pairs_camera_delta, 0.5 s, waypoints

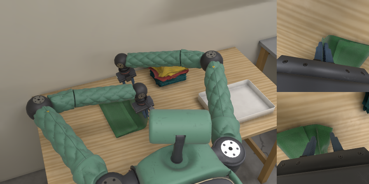R -55 -40 1907, 19 66 72, 90 -41 14, 42. L 43 133 1749, 19 67 72, -90 41 -14, 4. Base. Camera 1389, -1 -73 -68

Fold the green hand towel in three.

R: position x=+46 y=+1 z=+25 rotation rx=-2.6 ry=-4.8 rz=+5.2 | L: position x=+35 y=+12 z=+32 rotation rx=-2.3 ry=-4.6 rz=+5.0 grip=-4
